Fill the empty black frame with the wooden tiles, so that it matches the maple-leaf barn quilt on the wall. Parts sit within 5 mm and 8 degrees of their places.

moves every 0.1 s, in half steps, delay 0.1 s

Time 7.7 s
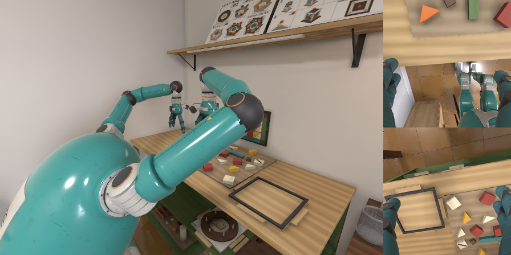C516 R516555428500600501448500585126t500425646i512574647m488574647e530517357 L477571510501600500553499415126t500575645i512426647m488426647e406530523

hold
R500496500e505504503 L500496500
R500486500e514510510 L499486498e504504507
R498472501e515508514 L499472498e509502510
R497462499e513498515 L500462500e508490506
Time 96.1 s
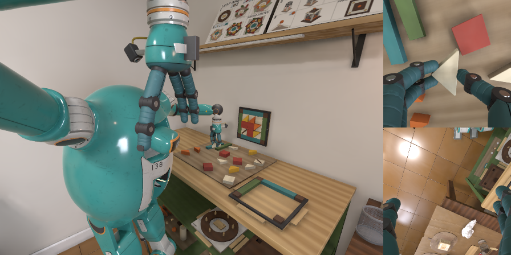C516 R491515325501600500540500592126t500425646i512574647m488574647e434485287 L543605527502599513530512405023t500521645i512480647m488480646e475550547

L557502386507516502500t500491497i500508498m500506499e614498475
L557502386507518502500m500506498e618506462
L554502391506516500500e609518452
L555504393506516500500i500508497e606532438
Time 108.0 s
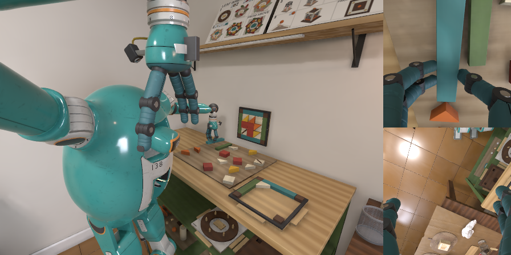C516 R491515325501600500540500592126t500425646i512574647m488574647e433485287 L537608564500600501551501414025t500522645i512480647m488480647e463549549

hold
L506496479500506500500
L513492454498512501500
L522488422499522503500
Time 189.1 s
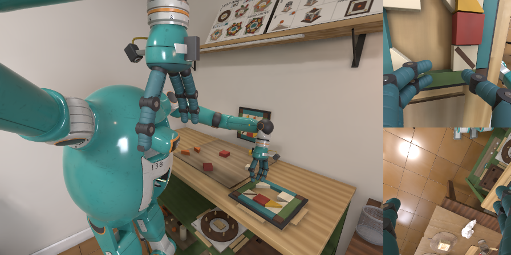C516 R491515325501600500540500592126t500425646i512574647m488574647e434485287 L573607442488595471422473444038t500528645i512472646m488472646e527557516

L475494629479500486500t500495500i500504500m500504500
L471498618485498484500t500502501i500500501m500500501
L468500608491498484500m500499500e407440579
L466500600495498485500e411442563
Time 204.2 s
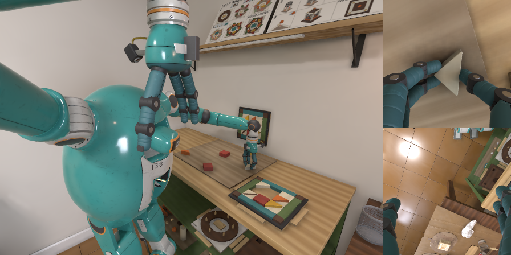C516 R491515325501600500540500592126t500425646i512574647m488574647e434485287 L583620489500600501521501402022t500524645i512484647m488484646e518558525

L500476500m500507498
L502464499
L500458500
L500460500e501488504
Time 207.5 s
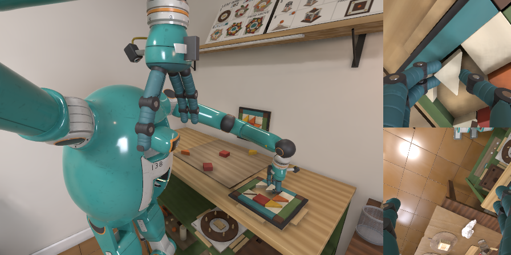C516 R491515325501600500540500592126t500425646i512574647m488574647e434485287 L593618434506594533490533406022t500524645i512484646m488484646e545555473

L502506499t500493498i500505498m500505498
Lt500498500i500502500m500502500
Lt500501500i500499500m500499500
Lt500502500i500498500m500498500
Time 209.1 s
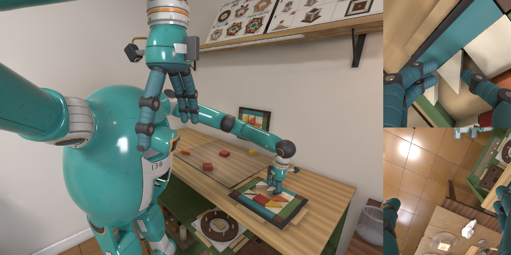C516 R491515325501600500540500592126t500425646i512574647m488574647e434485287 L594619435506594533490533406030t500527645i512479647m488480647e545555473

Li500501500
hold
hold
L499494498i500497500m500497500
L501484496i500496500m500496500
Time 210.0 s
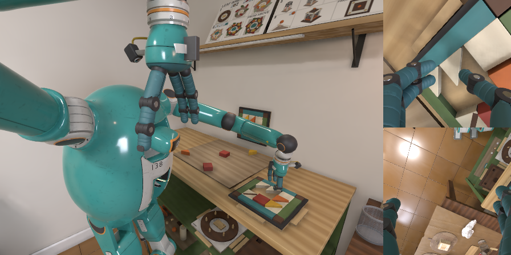C516 R491515325501600500540500592126t500425646i512574647m488574647e434485287 L594611434506594533491534406030t500524645i512477647m488477647e546552474

L506494555497448478500t500495500i500505500m500505500
L507492571495430470500i500502500m500502500e483512562
L508490581491420463500t500495499i500504499m500504499e478514572
L509492585490418461500t500498499i500502499m500501499e474510573
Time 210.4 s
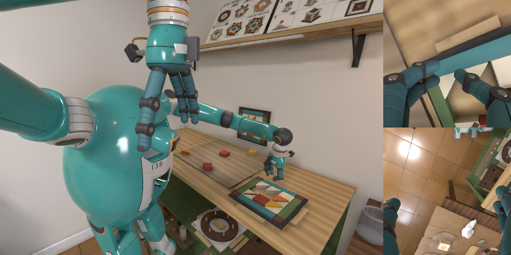C516 R492515325501600500540500592126t500425646i512574647m488574647e434485287 L595608447510594533539527412017t500518646i512483647m488483647e543553488

L510492587488416462500t500495499i500504499m500504499e473508569
L510494587488416462500t500499500i500501500m500501500
L510496587486414462500t500496499i500503499m500503499
L509496585484416461500t500501501i500500501m500500501
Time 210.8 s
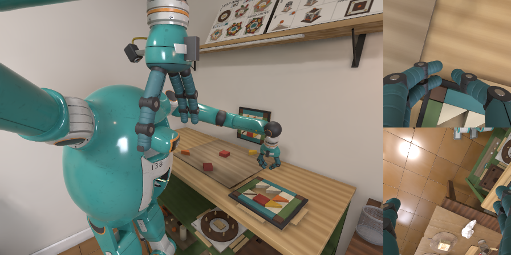C516 R491515325501600500540500592126t500425646i512574647m488574647e434485287 L597606464516593533584505446011t500514645i512486646m488486646e538555500

L508498586484416461500t500498500i500501500m500501500
L508498587482416462500t500502501i500499501m500500501
L510498587480418462500e460512546
L510500587478418463500
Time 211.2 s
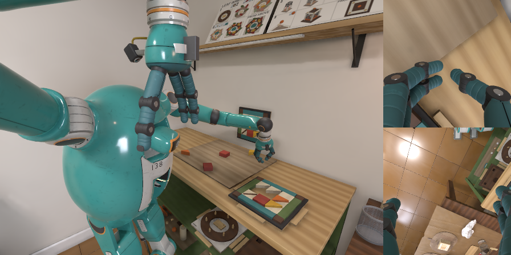C516 R491515325501600500540500592126t500425646i512574647m488574647e434485287 L600605486524591534594470515010t500513645i512486646m488486646e528556515

L510500587477416461500
L509500585477418461500
L508500587475418460500
L508500587473420460500
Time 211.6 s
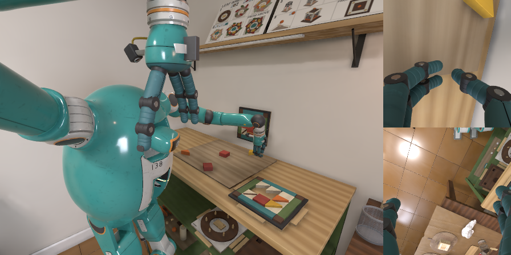C516 R491515325501600500540500592126t500425646i512574647m488574647e434485287 L602605502529589534561455566011t500515645i512486647m488486647e521558521

L508502587471420461500e462526520
L510502587469420461500e464530513
L510504587469422461500e469530508
L511502582469424461500
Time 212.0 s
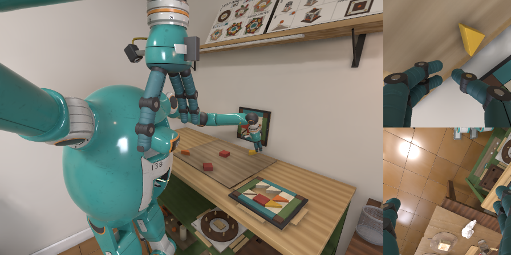C516 R491515325500600500540500592126t500425646i512574647m488574647e434485287 L604605522536587533497465594011t500515645i512486647m488486647e513563526

L506508574471434467500
L505508557477448474500
L504504541484464482500
L503504524490478488500
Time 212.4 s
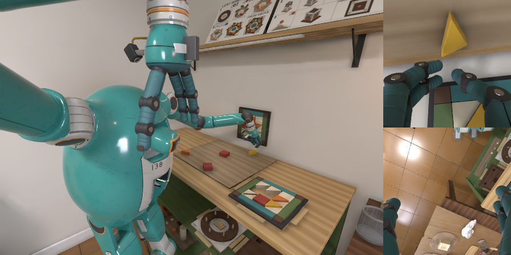C516 R491515325501600500540500592126t500425646i512574647m488574647e434485287 L606606539541585533444495582011t500515645i512486647m488486647e508569526

L502502512496488493500
hold
hold
hold
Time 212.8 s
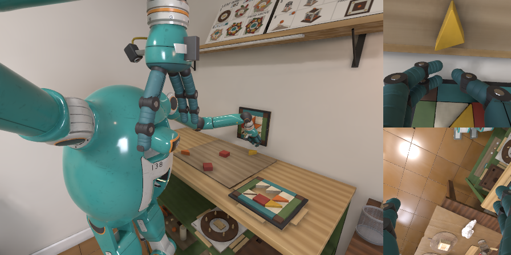C516 R491515325501600500540500592126t500425646i512574647m488574647e434485287 L606606541543584534437500578011t500515645i512486647m488486647e508570526

L508516504501502502500
L518532511e515494493
L522540516501500502500e517488495
L520538517e518492490
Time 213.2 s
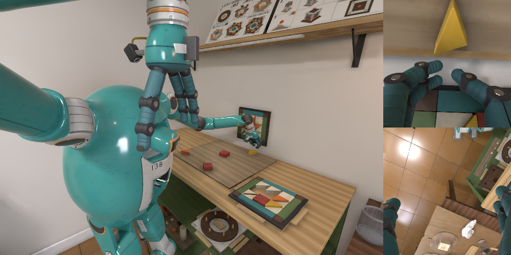C516 R491515325501600500540500592126t500425646i512574647m488574647e434485287 L609611543542584534438499578011t500515645i512486647m488486647e509569525

L514530512
L508518506
L497510499
L489504491
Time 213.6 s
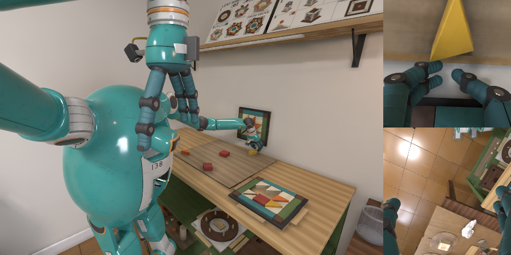C516 R491515325501600500540500592126t500425646i512574647m488574647e434485287 L611616545542584534438499578011t500515645i512486647m488486647e512569523

L481500485
L478500482
L475500480
L476500482
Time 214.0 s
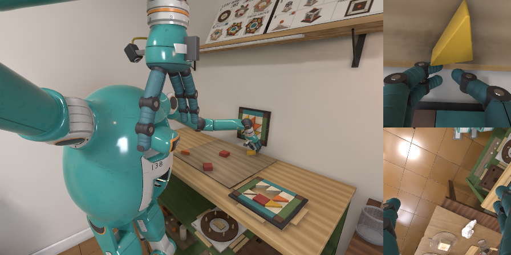C516 R491515325501600500540500592126t500425646i512574647m488574647e434485287 L607617542542584534438499578011t500515645i512486647m488486647e509570525

L481498487
L489498491
L496496495
L499490498t500504500i500496500m500496500
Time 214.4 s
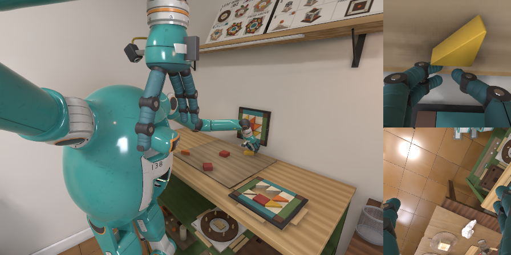C516 R491515325501600500540500592126t500425646i512574647m488574647e434485287 L604616539542584534438499578011t500515645i512486647m488486647e505572526

L492474494t500512500i500488500m500488500
L481460487t500512500m500488500
L473452481
L473454479
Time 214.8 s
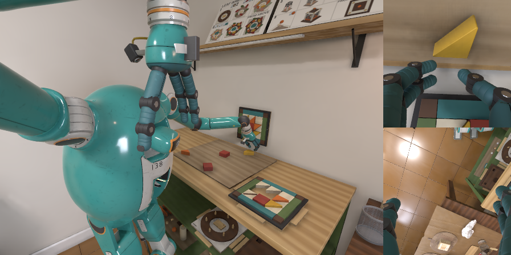C516 R491515325501600500540500592126t500425646i512574647m488574647e434485287 L601610537542584534438499578031t500525645i512476647m488477647e504570528

L483474486
L494492495
hold
hold
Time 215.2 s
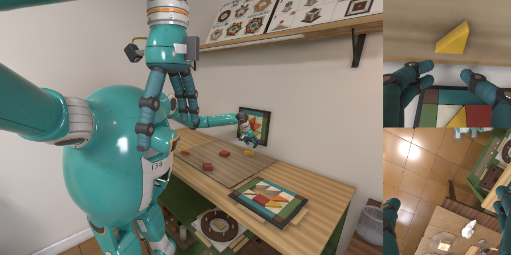C516 R491515325501600500540500592126t500425646i512574647m488574647e434485287 L598605534542584534438499578036t500527645i512474647m488474647e501569531

L500500500502510508500
L500500500505524517500
L501502502506542527500
L501502504507558536500
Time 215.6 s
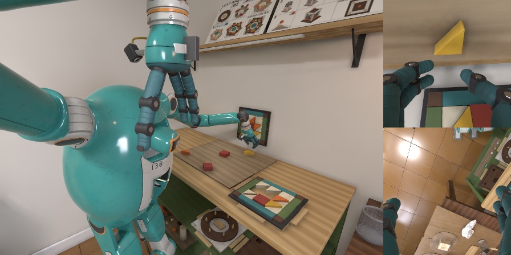C516 R491515325501600500540500592126t500425646i512574647m488574647e434485287 L598605534538587531449491586036t500527645i512474647m488474647e503567531

L501500504505566538500
L501500504504572539500
L501500502500574535500
L501500502500576534500
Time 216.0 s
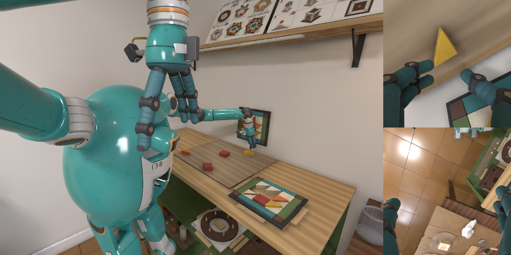C516 R491515325501600500540500592126t500425646i512574647m488574647e434485287 L598605535524595519502480598036t500527645i512474647m488474647e509557532

L501502502497578530500
L501502502492578530500
L501500502489578526500
L501500502488578523500
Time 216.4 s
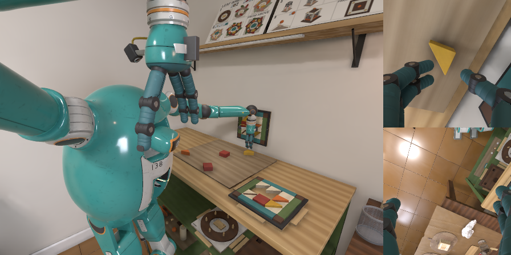C516 R491515325501600500540500592126t500425646i512574647m488574647e434485287 L597606535506600504565493576036t500527645i512474647m488474647e519550527

L501502502493580513500
L500502500499580503500e508500493
L498502501500580500500
L496504501500578500500
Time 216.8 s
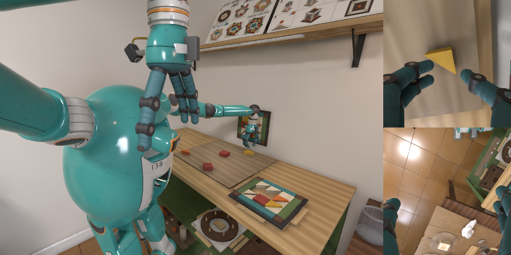C516 R491515325501600500540500592126t500425646i512574647m488574647e434485287 L597606535500600500594500533036t500527645i512474647m488474647e523549524

L499502503499578498500
L499502503499578498500
L498502501500578500500
L498502501500578500500
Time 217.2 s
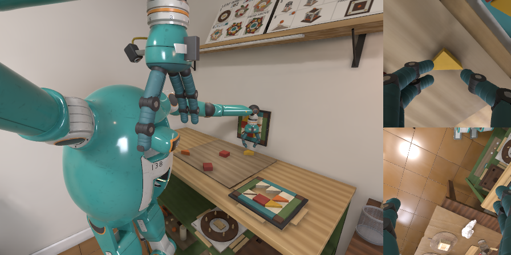C516 R491515325501600500540500592126t500425646i512574647m488574647e434485287 L596607536500600500594500467036t500527645i512474647m488474647e523548525

L498502501497578499500
L501504502497580499500e498502501
L505504503499580503500
L508506500500582506500
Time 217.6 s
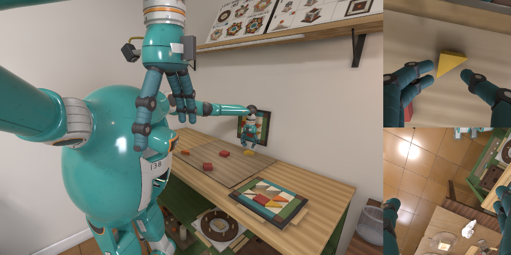C516 R491515325501600500540499592126t500425646i512574647m488574647e434485287 L595607536504600501562498421036t500527645i512474647m488474647e519547528

L505506503499584509500
L504506501499582509500
L498504501498568507500
L496500499499556504500
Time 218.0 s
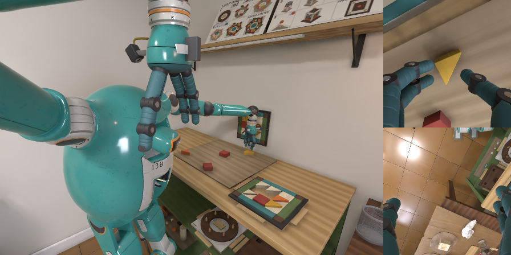C516 R492515325500600500540500592126t500425646i512574647m488574647e434485287 L596608536501600500514500401036t500527645i512474647m488474647e521546527

L496500499499540503500
L498502501498524501500
L501502502500510500500
hold
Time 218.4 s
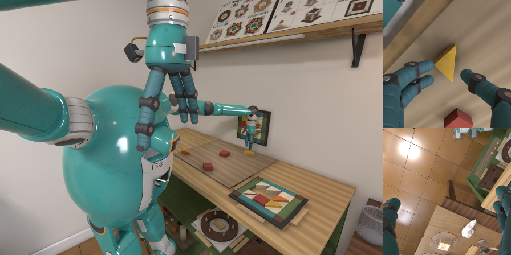C516 R491515325501600500540500592126t500425646i512574647m488574647e434485287 L595608536500600500488500401036t500527645i512474647m488474647e522546527

hold
hold
L500512500
L499524498
L499532498
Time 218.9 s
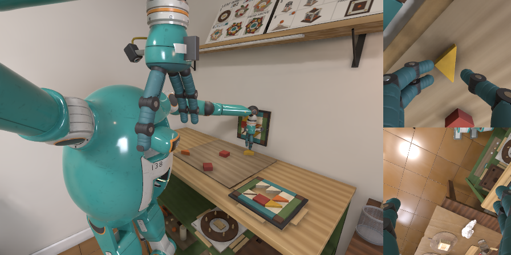C516 R491515325501600500540500592126t500425646i512574647m488574647e434485287 L595610536500600500488500401036t500527645i512474647m488474647e522547526

L500532500502500499500
L500526500t500496499i500503499m500503499
L498516501t500498500i500502500m500502500
L500508500t500497499i500503499m500503499
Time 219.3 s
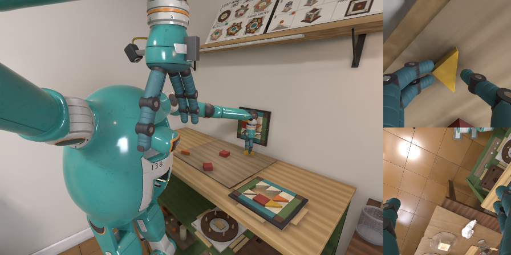C516 R491515325501600500540500592126t500425646i512574647m488574647e434485287 L595616536500600501488501401035t500527645i512474647m488474647e522549525

Lt500501500i500499500m500499500
Lt500500501i500500501m500500501
Lt500497501i500503501m500503501
Li500504500m500504500
Lt500495500i500506500m500506500
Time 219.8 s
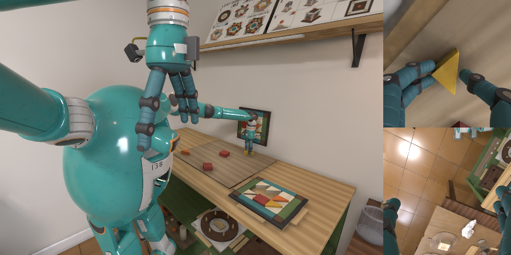C516 R491515325501600500540500592126t500425646i512574647m488574647e434485287 L595617536500600501488501401032t500525646i512476647m488476647e522550525

Lt500494500i500506500m500506500
Lt500499500m500502500
Lt500496499i500502499m500502499
Lt500492497i500504498m500505498
Lt500489496i500506497m500507497
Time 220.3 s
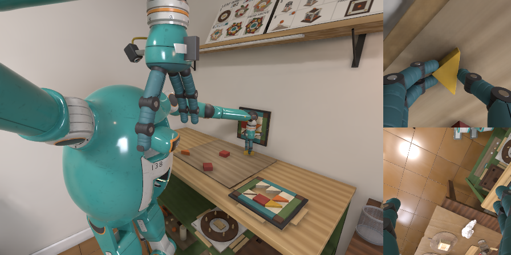C516 R491515325501600500540500592126t500425646i512574647m488574647e434485287 L595617536501600501488501401024t500522646i512480647m488480647e522550525

Li500507497
L500488500t500489496i500508497m500509497
L500476500i500508498e499496503
L500464500m500508498
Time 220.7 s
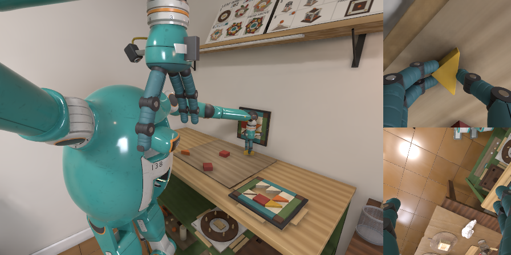C516 R491515325501600500540500592126t500425646i512574647m488574647e434485287 L596615536501600501488501401022t500520645i512481646m488480646e522549525

L498458501
L500460500
L500468500
L500484500
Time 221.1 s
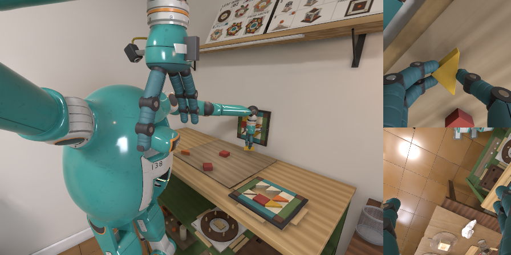C516 R491515325501600500540500592126t500425646i512574647m488574647e434485287 L595607536501600501488501401022t500520645i512481647m488480647e521546527

hold
L500500500
hold
L501498497
L498498488500490500500
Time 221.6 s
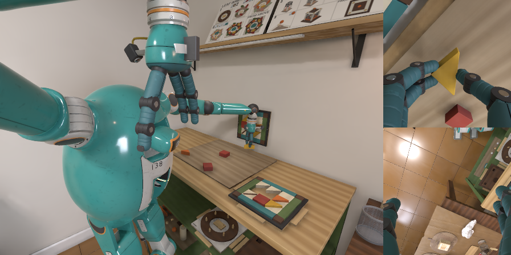C516 R491515325501600500540500592126t500425646i512574647m488574647e434485287 L595605536500600501488501401022t500520645i512481647m488480647e521545527

L497496476500476500500
L496492459498462501500
L494492445498450501500
L493492437501442502500
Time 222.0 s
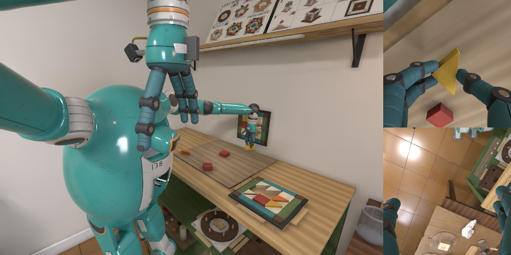C516 R491515325501600500540500592126t500425646i512574647m488574647e434485287 L595604529501600500510500400022t500520645i512481647m488480647e520545528

L492492433501438502500
L493494431498436501500e499518496
L492496433498436501500e500522494
L492498433500436500500
